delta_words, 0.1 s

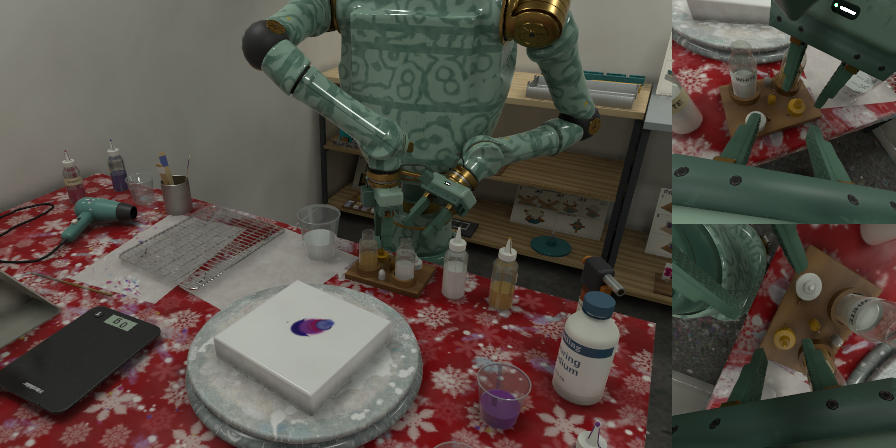R 88 551 977, 0 100 -1, 20 -1 -98, 41. L 163 541 996, -70 58 -42, -52 0 86, 54. Base. Camera 623, -1 47 88, 100 2 0

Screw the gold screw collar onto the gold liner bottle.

R left 1 down 4 near 1 L right 0
